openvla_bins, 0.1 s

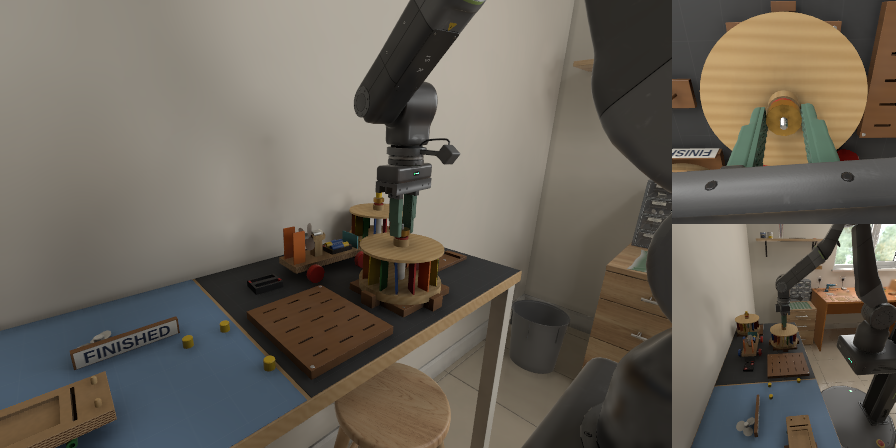R 126 8 640, 0 96 28, -72 19 -67, 29. Base. Camera 1117, 0 -96 -28

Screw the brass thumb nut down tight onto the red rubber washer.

128 128 128 128 128 128 102 128 128 128
